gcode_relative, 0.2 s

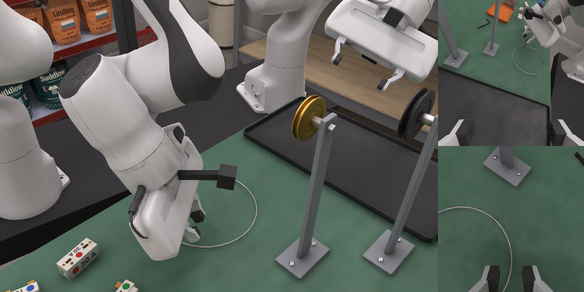R 460 -160 55, 33 36 -87, 74 -67 0, 25. L 416 217 191, 16 -77 -62, -86 -41 30, 80. Camera 851 -369 546, -67 43 -61, 54 84 0

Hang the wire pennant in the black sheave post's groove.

T1 G91 G1 X2.6 Y2.3 Z-8.0
T2 G91 G1 X0.0 Y-0.1 Z0.0
